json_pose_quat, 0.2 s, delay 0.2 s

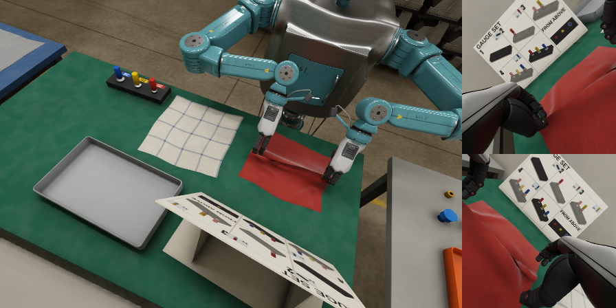R 469 -72 65, 1 -1 -100, 100 -6 1, 63, tips 15 8 124, 21 86 126, 4 86 125. L 499 145 62, 0 0 -100, -100 7 0, 0, tips 16 -43 123, 21 -57 124, 4 -55 124. Base. Camera 952 -60 686, -53 -12 -84, -36 93 9
{"right": {"position": [0.469, -0.072, 0.065], "rotation": [0.004, 0.729, 0.684, 0.000], "gripper": 0.063, "thumb": [0.015, 0.008, 0.124], "index": [0.021, 0.086, 0.126], "middle": [0.004, 0.086, 0.125]}, "left": {"position": [0.499, 0.145, 0.062], "rotation": [0.002, -0.683, 0.730, 0.001], "gripper": 0.000, "thumb": [0.016, -0.043, 0.123], "index": [0.021, -0.057, 0.124], "middle": [0.004, -0.055, 0.124]}, "base": [0.000, 0.000, 0.000]}

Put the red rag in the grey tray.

{"right": {"position": [0.469, -0.072, 0.034], "thumb": [0.015, 0.007, 0.124]}, "left": {"thumb": [0.016, -0.047, 0.121], "index": [0.021, -0.054, 0.123]}}
